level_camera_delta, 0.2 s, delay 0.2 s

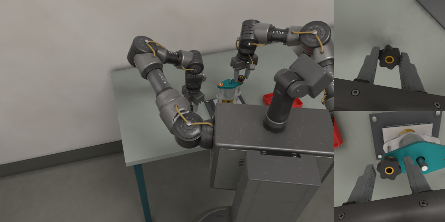R 311 978 1077, 0 100 0, -93 0 -36, 46. L 85 1123 1026, 0 100 0, 62 0 -78, 31. Base. Camera 1172, -3 74 67, 100 4 0

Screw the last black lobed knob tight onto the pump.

R508466503500488500500 L517450504500493500490 B500500500
